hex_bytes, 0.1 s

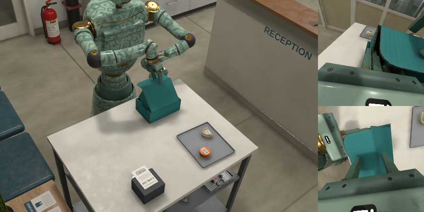R 63 1273 1545, 26 96 -6, 58 -21 -79, 57. L 126 1350 1581, 59 21 -78, -79 -3 -61, 2. Base. Camera 1466, 4 69 72, 100 -5 0

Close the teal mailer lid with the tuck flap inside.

80C8017F98008008007B7800800800800800800FF4800800800
